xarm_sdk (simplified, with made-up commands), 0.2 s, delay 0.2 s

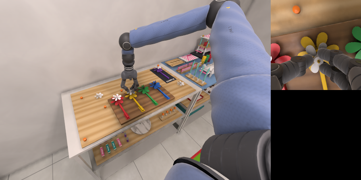R 717 -306 99, 0 -1 -100, -21 -98 1, 8, tips 0 -16 177, 15 12 178, -15 17 178. Base. Head -28 41. Camera 131 -45 659, 66 -35 -66, -47 -89 0
arm.set_servo_cartesian([717.2, -306.3, 98.9, 179.6, -0.1, -12.1])
arm.set_gripper_position(44)
arm.move_thumb(0.0, -15.8, 176.6)
arm.move_index(15.2, 11.7, 177.7)
arm.move_middle(-15.2, 17.4, 177.9)
base.move(0.0, 0.0, 0.0)
head.move(-27.7, 41.1)

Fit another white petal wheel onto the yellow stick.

arm.set_servo_cartesian([717.5, -306.7, 100.9, 179.6, -0.1, -12.1])
arm.set_gripper_position(84)
arm.move_thumb(0.0, -18.3, 176.8)
arm.move_index(15.2, 18.0, 177.7)
arm.move_middle(-15.2, 19.8, 177.0)
